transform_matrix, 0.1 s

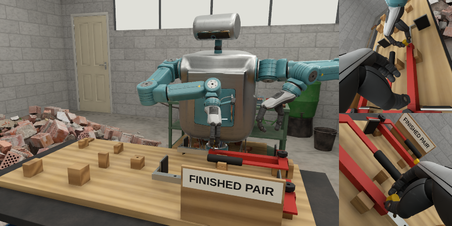R 447 63 897, 1 1 -100, 98 18 2, 11, tips 15 34 123, 21 59 124, 4 62 125. L 419 255 966, 0 0 -100, -49 87 0, 40, tips 15 -19 125, 21 -75 125, 4 -74 126. Base. Camera 1411 221 1222, -92 -33 -22, -34 94 0
right matrix: -0.178 0.984 0.015 0.447 0.984 0.178 0.006 0.063 0.003 0.016 -1.000 0.897; gripper: 0.011; thumb: 0.015 0.034 0.123; index: 0.021 0.059 0.124; middle: 0.004 0.062 0.125
left matrix: -0.874 -0.487 0.002 0.419 -0.487 0.874 -0.001 0.255 -0.002 -0.002 -1.000 0.966; gripper: 0.040; thumb: 0.015 -0.019 0.125; index: 0.021 -0.075 0.125; middle: 0.004 -0.074 0.126
base: 0.000 0.000 0.000

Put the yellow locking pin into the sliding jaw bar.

right matrix: -0.177 0.984 0.015 0.448 0.984 0.177 0.006 0.062 0.004 0.016 -1.000 0.892; gripper: 0.000; thumb: 0.016 0.043 0.120; index: 0.020 0.054 0.123; middle: 0.004 0.058 0.123
left matrix: -0.874 -0.487 0.003 0.419 -0.487 0.874 -0.001 0.255 -0.002 -0.002 -1.000 0.966; thumb: 0.016 -0.019 0.125
